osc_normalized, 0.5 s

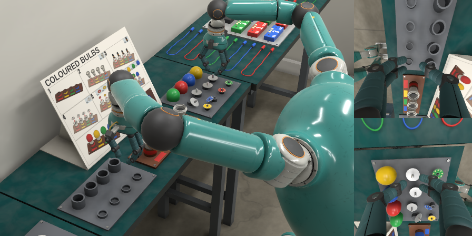R 545 -411 56, 1 0 -100, -100 1 -1, 24, tips 0 -21 145, 12 20 147, -12 20 147. L 531 234 107, -1 0 -100, 100 -2 -1, 26, tips 0 22 146, 12 -21 147, -12 -21 146. Base. Camera -173 1337 1143, 36 -74 -57, -89 -45 2

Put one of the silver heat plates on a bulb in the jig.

[0.001, 0.003, -0.132, 0.000, 0.000, 0.000, 0.88, 0.000, 0.041, 0.000, 0.000, -0.049, 0.000, 0.000, -0.049, 0.000, 0.000, 0.000, 0.000, 0.000, 0.000, 0.000, 0.58, 0.000, 0.000, 0.000, 0.000, 0.000, 0.000, 0.000, 0.000, 0.000, 0.000, 0.000, 0.000]
